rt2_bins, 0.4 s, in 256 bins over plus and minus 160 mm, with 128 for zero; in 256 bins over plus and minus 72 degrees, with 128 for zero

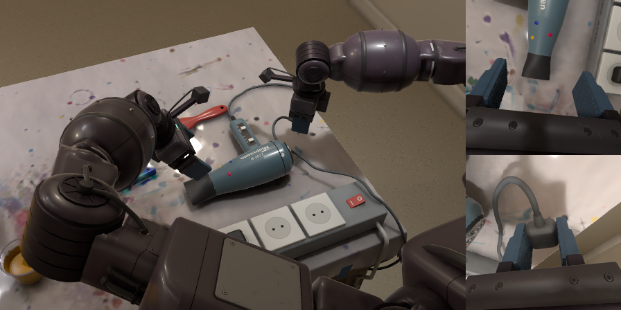R 757 -11 69, 1 -1 -100, 74 -67 1, 33. L 695 278 147, 0 -57 -82, -100 0 0, 84. Camera 46 494 936, 59 -28 -76, -40 -92 3

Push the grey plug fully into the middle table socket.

0 92 155 176 128 128 111 193 128 128 128 128 128 128 26
